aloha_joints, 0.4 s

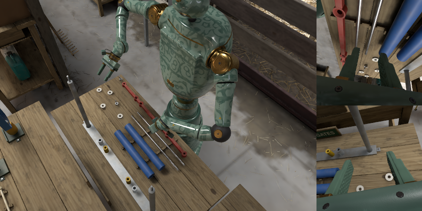R joints 16 79 -52 131 13 -52 -86, 413 -327 330, 78 9 -63, 11 -99 -1, 60. L joints 39 41 -79 104 76 -58 -18, 329 79 177, 0 -50 -87, 100 -2 0, 34. Torso joints 432. Base. Camera 779 697 1443, -36 -46 -81, -79 61 1
[0.685, 0.707, -1.375, 1.813, 1.328, -1.015, -0.314, 0.31, 0.274, 1.379, -0.903, 2.285, 0.229, -0.905, -1.505, 0.54, 0.432, 0.000, 0.000, 0.000]

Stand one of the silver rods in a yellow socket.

[0.692, 0.722, -1.369, 1.852, 1.303, -1.025, -0.284, 0.31, 0.259, 1.406, -0.883, 2.318, 0.205, -0.914, -1.472, 0.54, 0.390, 0.000, 0.000, 0.000]
